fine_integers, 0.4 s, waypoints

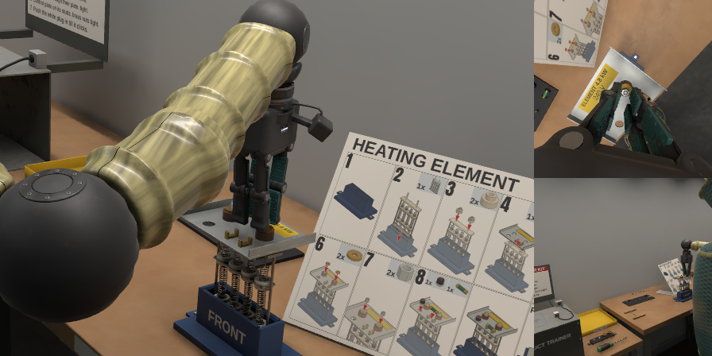R 724 -339 215, 1 2 -100, -88 -48 -2, 16. Camera 169 -1254 646, 49 80 -34, 86 -50 9
72352,-33893,21486,-26893,15859,53,1641

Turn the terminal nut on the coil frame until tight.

71601,-34857,21518,-30970,3873,54,1643
